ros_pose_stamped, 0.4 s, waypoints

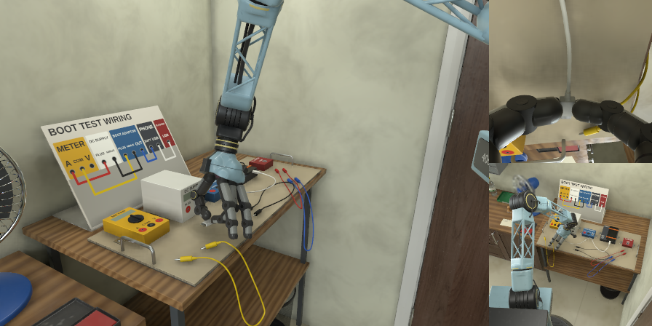R 722 -103 47, 11 36 -93, -90 44 6, 8, tips 0 -20 158, 30 97 175, 0 12 161, -30 103 173. Base. Camera 449 605 452, 24 -92 -32, -97 -26 0
pose: {position: {x: 0.7218, y: -0.1033, z: 0.0468}, orientation: {x: -0.516, y: 0.835, z: 0.125, w: 0.144}}
gripper: {position: 0.0081}
thumb: {thumb_x: 0.0000, thumb_y: -0.0198, thumb_z: 0.1580}
index: {index_x: 0.0303, index_y: 0.0974, index_z: 0.1751}
middle: {middle_x: 0.0000, middle_y: 0.0116, middle_z: 0.1609}
ring: {ring_x: -0.0303, ring_y: 0.1026, ring_z: 0.1729}
base: {forward: 0.0000, left: 0.0000, turn_left: 0.000}

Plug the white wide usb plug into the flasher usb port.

pose: {position: {x: 0.7002, y: -0.1457, z: 0.0870}, orientation: {x: -0.609, y: 0.785, z: 0.088, w: 0.073}}
gripper: {position: 0.0000}
thumb: {thumb_x: 0.0000, thumb_y: -0.0109, thumb_z: 0.1534}
index: {index_x: 0.0303, index_y: 0.0943, index_z: 0.1766}
middle: {middle_x: 0.0000, middle_y: -0.0024, middle_z: 0.1524}
ring: {ring_x: -0.0303, ring_y: 0.0974, ring_z: 0.1753}
base: {forward: -0.0001, left: 0.0000, turn_left: 0.000}
